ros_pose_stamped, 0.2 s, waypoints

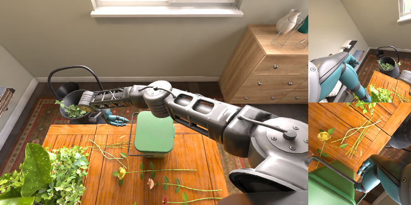R 519 -254 169, -77 -49 -41, 35 21 -91, 26, tips 15 26 125, 21 68 125, 4 67 125, -12 68 122. L 636 -12 664, 0 0 -100, -100 0 0, 96, tips 15 12 123, 21 -106 124, 4 -106 125, -13 -107 122. Base. Camera 199 -58 890, 30 -45 -84, -83 -55 0
right_pose: {position: {x: 0.5195, y: -0.2537, z: 0.1695}, orientation: {x: -0.408, y: -0.734, z: 0.476, w: 0.260}}
right_gripper: {position: 0.0261}
right_thumb: {thumb_x: 0.0152, thumb_y: 0.0264, thumb_z: 0.1246}
right_index: {index_x: 0.0211, index_y: 0.0676, index_z: 0.1250}
right_middle: {middle_x: 0.0041, middle_y: 0.0674, middle_z: 0.1254}
right_ring: {ring_x: -0.0120, ring_y: 0.0679, ring_z: 0.1216}
left_pose: {position: {x: 0.6364, y: -0.0115, z: 0.6640}, orientation: {x: 0.707, y: -0.707, z: 0.000, w: 0.000}}
left_gripper: {position: 0.0960}
left_thumb: {thumb_x: 0.0151, thumb_y: 0.0120, thumb_z: 0.1231}
left_index: {index_x: 0.0211, index_y: -0.1056, index_z: 0.1242}
left_middle: {middle_x: 0.0040, middle_y: -0.1062, middle_z: 0.1253}
left_ring: {ring_x: -0.0126, ring_y: -0.1069, ring_z: 0.1215}
base: {forward: 0.0000, left: 0.0000, turn_left: 0.000}

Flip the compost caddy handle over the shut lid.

right_pose: {position: {x: 0.5005, y: -0.2652, z: 0.1598}, orientation: {x: -0.404, y: -0.736, z: 0.480, w: 0.254}}
right_gripper: {position: 0.0201}
right_thumb: {thumb_x: 0.0152, thumb_y: 0.0303, thumb_z: 0.1241}
right_index: {index_x: 0.0211, index_y: 0.0662, index_z: 0.1251}
right_middle: {middle_x: 0.0041, middle_y: 0.0654, middle_z: 0.1254}
right_ring: {ring_x: -0.0130, ring_y: 0.0660, ring_z: 0.1216}
left_pose: {position: {x: 0.6363, y: -0.0116, z: 0.6640}, orientation: {x: 0.708, y: -0.707, z: 0.000, w: 0.000}}
